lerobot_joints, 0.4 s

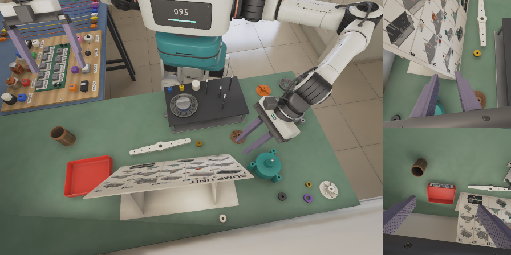R joints 151 75 -112 117 -72 91 -154, 418 -321 1125, 46 14 -88, -30 95 0, 128. L joints 114 69 -111 103 -67 62 -27, 506 266 956, 29 -43 -85, -83 -55 0, 35. Torso joints 303. Base. Camera 769 166 1572, -43 -11 -90, -18 98 -3
{"right_j1.pos": 151.1, "right_j2.pos": 75.0, "right_j3.pos": -111.8, "right_j4.pos": 116.5, "right_j5.pos": -71.6, "right_j6.pos": 90.5, "right_j7.pos": -154.5, "right_grip.pos": 100, "left_j1.pos": 114.4, "left_j2.pos": 69.1, "left_j3.pos": -110.9, "left_j4.pos": 103.4, "left_j5.pos": -67.4, "left_j6.pos": 61.7, "left_j7.pos": -27.0, "left_grip.pos": 27, "t1.pos": 303.1, "forward.pos": 0.0, "left.pos": 0.0, "turn_left.pos": 0.0}

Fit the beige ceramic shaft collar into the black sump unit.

{"right_j1.pos": 151.1, "right_j2.pos": 75.0, "right_j3.pos": -111.8, "right_j4.pos": 116.5, "right_j5.pos": -71.6, "right_j6.pos": 90.5, "right_j7.pos": -154.5, "right_grip.pos": 100, "left_j1.pos": 100.5, "left_j2.pos": 68.2, "left_j3.pos": -107.5, "left_j4.pos": 87.0, "left_j5.pos": -55.8, "left_j6.pos": 48.8, "left_j7.pos": -46.7, "left_grip.pos": 27, "t1.pos": 303.0, "forward.pos": 0.2, "left.pos": 0.0, "turn_left.pos": 0.0}
